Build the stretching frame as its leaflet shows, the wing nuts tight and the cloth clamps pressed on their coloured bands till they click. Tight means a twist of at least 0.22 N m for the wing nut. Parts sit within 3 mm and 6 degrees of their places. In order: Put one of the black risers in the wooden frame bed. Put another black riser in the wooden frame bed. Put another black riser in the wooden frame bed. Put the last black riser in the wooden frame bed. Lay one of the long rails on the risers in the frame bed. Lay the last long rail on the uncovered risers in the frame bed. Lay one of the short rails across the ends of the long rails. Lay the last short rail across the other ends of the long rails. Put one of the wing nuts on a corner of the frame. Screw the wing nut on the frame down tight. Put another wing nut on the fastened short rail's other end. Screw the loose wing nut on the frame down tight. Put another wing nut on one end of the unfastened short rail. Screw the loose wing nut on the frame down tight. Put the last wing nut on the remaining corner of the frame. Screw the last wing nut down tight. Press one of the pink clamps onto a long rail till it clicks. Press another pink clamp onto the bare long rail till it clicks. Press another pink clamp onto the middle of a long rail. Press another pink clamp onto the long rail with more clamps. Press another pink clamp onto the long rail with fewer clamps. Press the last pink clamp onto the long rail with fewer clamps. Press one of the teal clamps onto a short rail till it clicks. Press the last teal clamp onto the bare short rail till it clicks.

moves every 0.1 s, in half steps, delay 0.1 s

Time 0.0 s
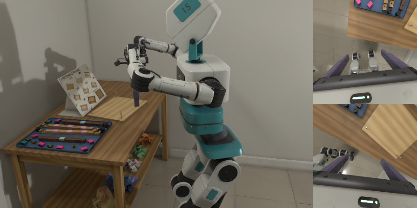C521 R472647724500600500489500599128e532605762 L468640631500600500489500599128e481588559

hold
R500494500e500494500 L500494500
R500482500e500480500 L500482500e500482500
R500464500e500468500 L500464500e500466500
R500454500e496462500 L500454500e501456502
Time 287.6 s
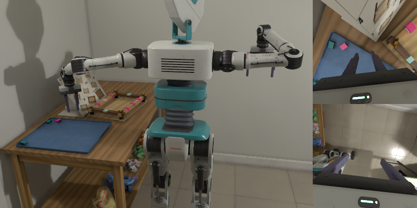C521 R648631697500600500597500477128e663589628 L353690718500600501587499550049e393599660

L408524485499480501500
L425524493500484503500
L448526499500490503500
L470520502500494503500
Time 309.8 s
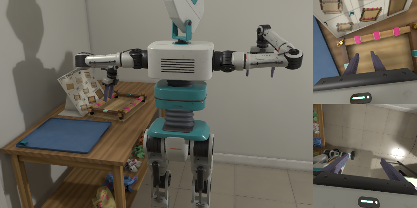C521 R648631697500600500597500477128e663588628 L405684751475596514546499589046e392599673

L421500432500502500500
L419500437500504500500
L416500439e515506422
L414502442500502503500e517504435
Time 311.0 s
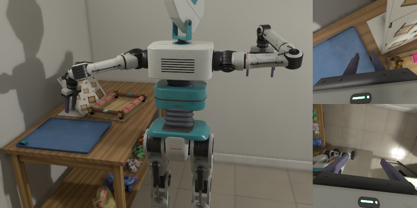C521 R648631697500600500597500477128e663588628 L348689717477596515553499585046e398602644

L402518471500502500500
L404516475500504500500e489526545
L407516478500504503500e492536551
L421514483
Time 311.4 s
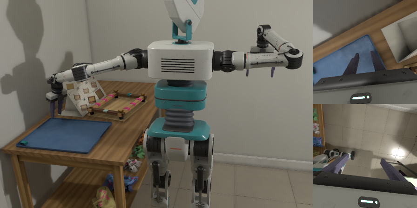C521 R648631697500600500597500477128e663588628 L327693710478596516555499584046e396608653

L441510489499502501500
L462506493
L483502497
L494500500500500503500
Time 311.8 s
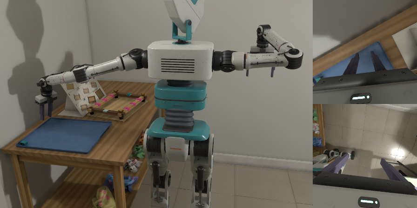C521 R648631697500600500597500477128e663588628 L316695708478596516556499583046e395611662

hold
hold
B496500505
B486500519
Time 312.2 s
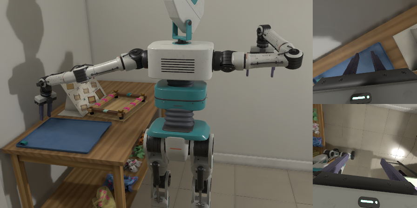C521 R648631697500600500597500477128e663588628 L315695708477596517556499583046e395611661

L500500494 B474499537
R497498497 B465498550
L499500493 B462498554
B466499548
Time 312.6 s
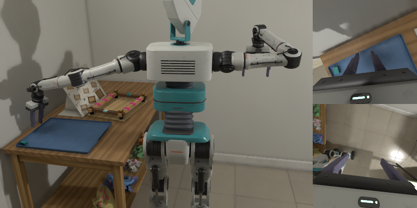C521 R639631700500600500599500489128e662589634 L308695670475596513546500589046e392610629

B477499533
L500500507 B491500514
R502502503
L500500507
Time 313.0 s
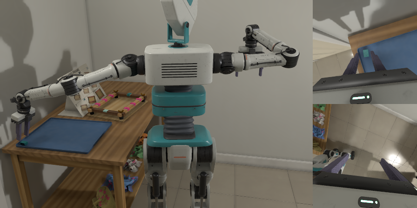C521 R632631700500600500600500497128e661588636 L305695644474596512538499592046e392611615

hold
hold
hold
hold
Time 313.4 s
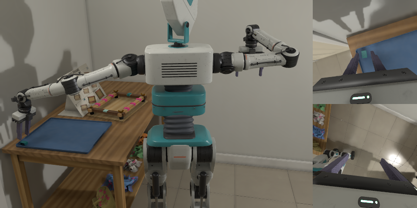C521 R633631701500600500600500497128e661588636 L305695645474596512538499592046e392611616

hold
hold
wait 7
L501500502
hold
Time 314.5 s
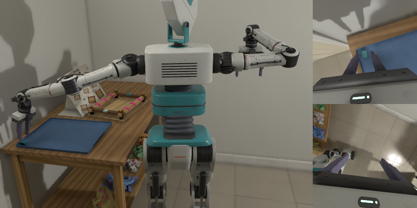C521 R633631701500600500600500497128e661588636 L305695645474596512538499592046e392611616

hold
hold
L500500500500500500486
hold
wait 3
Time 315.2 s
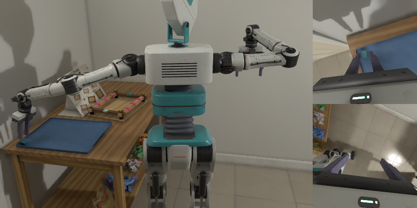C521 R633631701500600500600500497128e661588636 L305695645474596512538499592032e392611616

hold
L497508499
L496520498500498500500
L497532499
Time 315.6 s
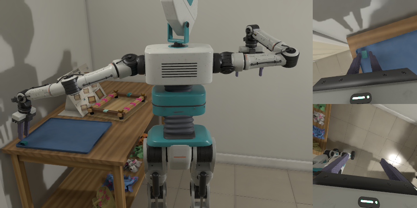C521 R633631701500600500600500497128e661588636 L304697645474596511538499593032e391612617

L499536498
L499532498
L500526500e503524515
L500516500e504520509
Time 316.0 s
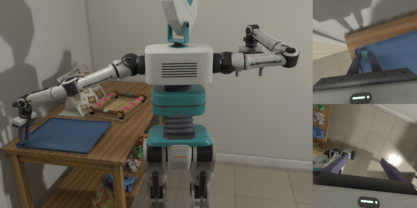C521 R633631701500600500600500497128e661588636 L304704645474596511538499593032e392616621

L500508500
hold
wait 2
L500498500500500500468
hold
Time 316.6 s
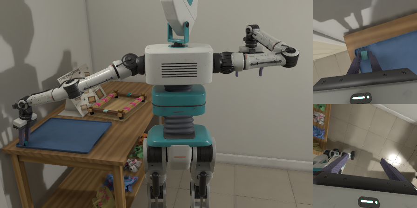C521 R633631701500600500600500497128e661588636 L304705645474596511538499593032e392617622

hold
hold
hold
hold
L510502501
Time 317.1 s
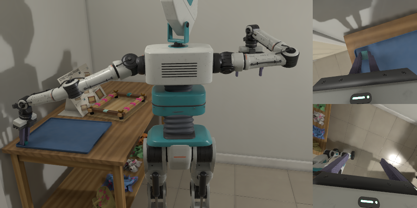C521 R633631701500600500600500497128e661588636 L304705645474596511538499593023e392617621

L524502501
L540502499
L548502499
L550502500
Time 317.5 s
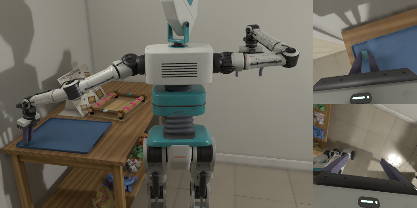C521 R633631701500600500600500497128e661588636 L312705645473596511537500593023e395616610

L552504502
L548502504
L542502501
L527502501
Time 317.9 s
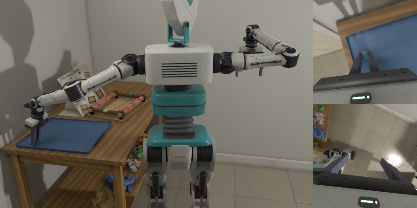C521 R633631701500600500600500497128e661588636 L322705646473596511538500593023e400614601

hold
hold
hold
L500502500500500500532
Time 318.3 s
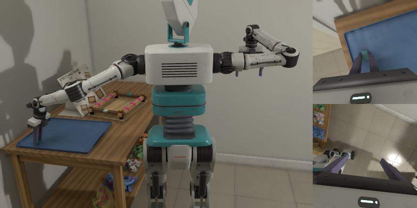C521 R633631701500600500600500497128e661588636 L323705646474596511538499593023e400614600

hold
hold
hold
hold
hold
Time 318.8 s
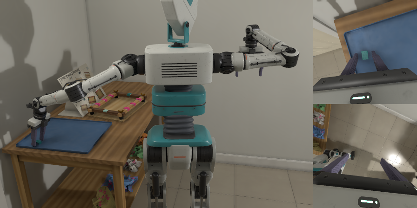C521 R633631701500600500600500497128e661588636 L323705646474596511537499593055e400614600

L498500501498500494500
L498502501494500484500
L501502502490500478500
L500502500489500476500
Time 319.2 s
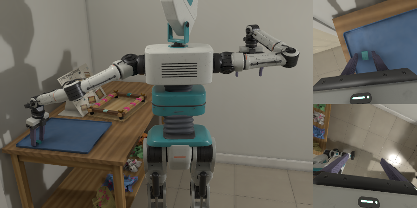C521 R633631701500600500600500497128e661588636 L323705646483598507537499593055e396613606

L500500500492500477500
L500500500491500479500
L500498500494476484500
L500498500499436491500
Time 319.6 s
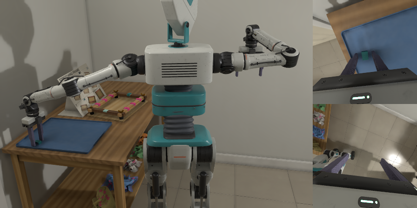C521 R633631701500600500600500497128e661588636 L323705646498600502531499595055e391614620

L499500498499406496500
L500500500499396498500
L501500502500396500500
L500500500500396500500
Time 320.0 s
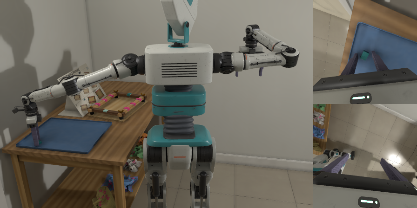C521 R633631701500600500600500497128e661588636 L323705646499600501458499591055e391614621

L499500498502396499500
L500500500502396499500
L500500500500420500500
L500500500500462500500
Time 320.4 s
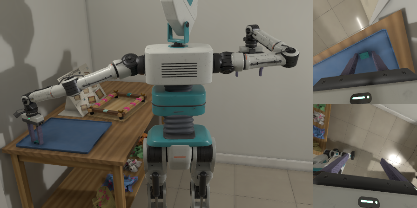C521 R633631701500600500600500497128e661588636 L323705646499600501409499541055e391614621

hold
hold
hold
L500500500500500500460
L500500500500500500460
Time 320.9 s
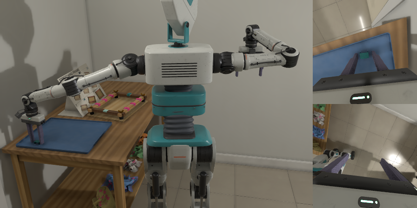C521 R633631701500600500600500497128e661588636 L323705646499600501407499537055e391614621

L500500500500500500460
L500500500500500500460
L500500500500500500490
L500500500500500500490
L500488500500500500490
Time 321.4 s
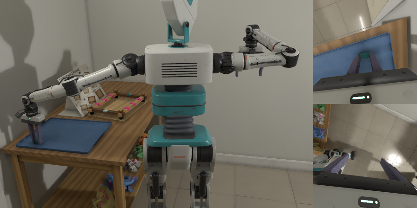C521 R633631701500600500600500497128e661588636 L323705646499600501407499537033e391614621

L500470500
L507454507500504500500
L521444520500512500500e501468468
L539450537499520498500e507466464
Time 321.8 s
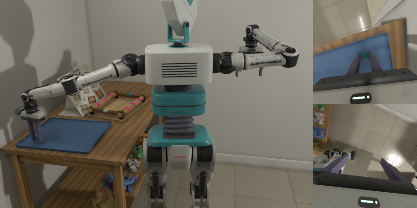C521 R633631701500600500600500497128e661588636 L324698647499600501408498539033e391609615

L556472554499528498500e507482474
L565486565500534500500
L566490566502536499500
L565490565501536497500
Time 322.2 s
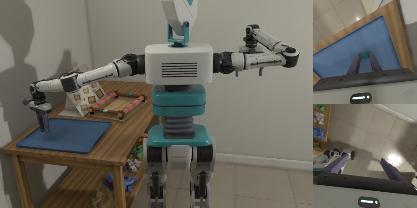C521 R633631701500600500600500497128e661588636 L336691659498600501419498559033e393606610

L566490566499536498500
L566490566500536500500
L566490566502536499500
L566490566502536499500e492500520
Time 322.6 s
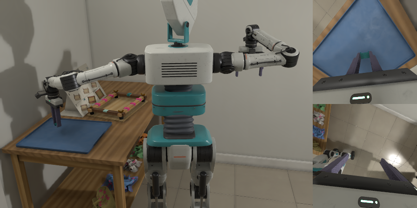C521 R633631701500600500600500497128e661588636 L351689673498600501438498579033e392604612

L566490566499536498500
L564490568499536498500
L565492565500536500500
L565490565500536500500
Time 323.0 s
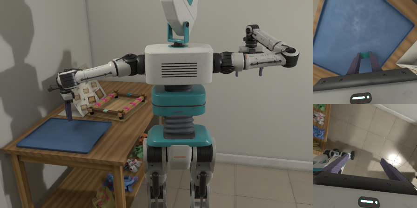C521 R633631701500600500600500497128e661588636 L365687688499600501462499592033e389602619

L566490566500534500500
L566490566502534499500
L566490566502536499500
L566490566499536498500
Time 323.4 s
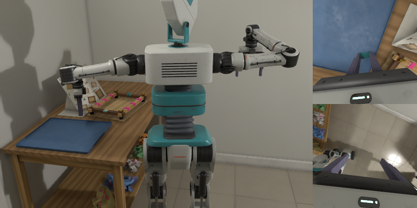C521 R633631701500600500600500497128e661588636 L379685702499600501488499599033e386599630

L566490566500536500500
L565490565500536500500
L565492565500536500500
L562494564500534500500
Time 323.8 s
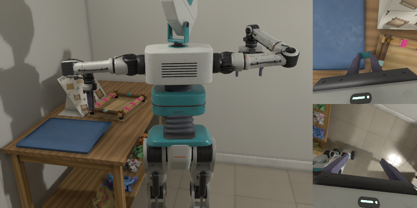C521 R633631701500600500600500497128e661588636 L394683717499600501515499599033e386595646

L559496559502532499500
L551498550502526499500
L537498538500520500500e512486547
L523500523500512500500e510488529
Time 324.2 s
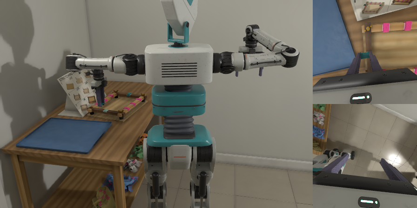C521 R633631701500600500600500497128e661588635 L406682728499600501537500593033e388592660

L509500511
hold
hold
hold
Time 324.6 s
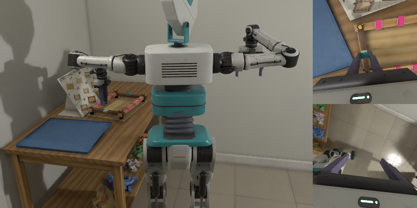C521 R633631701500600500600500497128e661588636 L408682731499600501540499592033e388591661

hold
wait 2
L505518497
L510534493
L510540493
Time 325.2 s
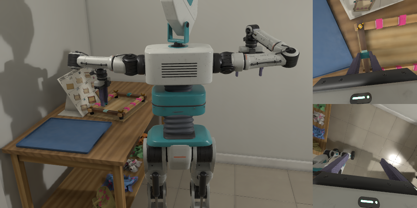C521 R633631701500600500600500497128e661588636 L409686730499600501540500592033e389592662

L507540496
L503534498
L500528500
L500524500
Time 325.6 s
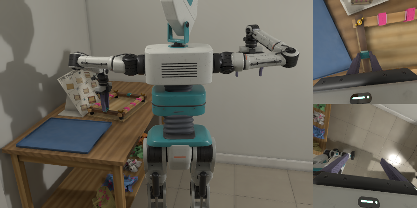C521 R633631701500600500600500497128e661588636 L410694729499600501540500592033e389593664

L500520500
L500514500
hold
L500514500
hold
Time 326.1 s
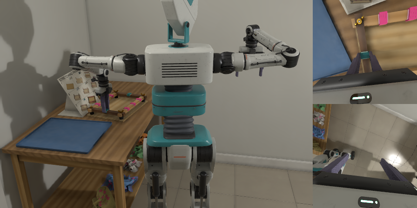C521 R633631700500600500600500497128e661588636 L410695729499600501540499592033e390593665

L500514500500500500517
hold
hold
hold
L500496500
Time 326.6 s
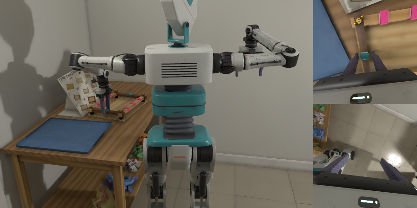C521 R633631701500600500600500497128e661588636 L410697729499600501540500592050e390594666

L500480500
L500462500
L501442497
L504428492
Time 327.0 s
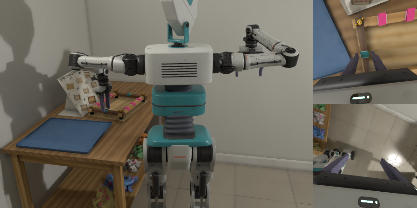C521 R633631701500600500600500497128e661588636 L410689729499600501540499592050e389593662

L517426474
L528430455
L535436441
L537440437
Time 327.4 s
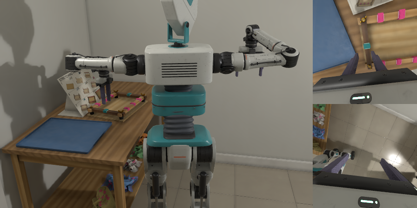C521 R633631701500600500600500497128e661588636 L415673720499600502540499592050e386593651

L535448441
L530456448
L523466463
L517478474
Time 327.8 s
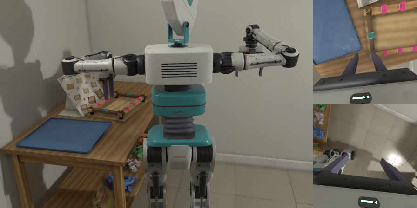C521 R633631701500600500600500497128e661588636 L421663710499600502540499592050e386595643

L510488486
hold
hold
hold
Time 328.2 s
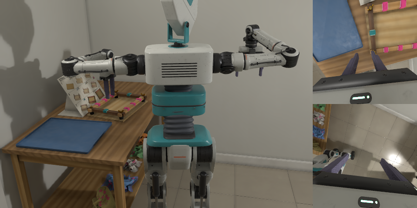C521 R633631701500600500600500497128e661588636 L422662708499600501540499592050e386595642

hold
hold
hold
hold
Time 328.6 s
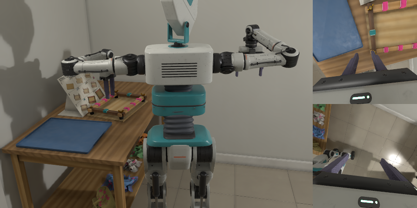C521 R633631701500600500600500497128e661588636 L422662708499600501540499592050e386595642

hold
hold
hold
hold
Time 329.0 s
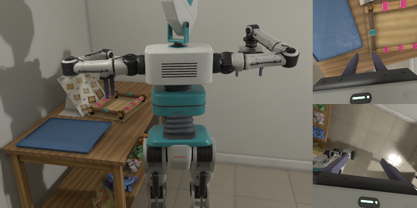C521 R633631701500600500600500497128e661588636 L422662708499600501540499592050e386595642

done
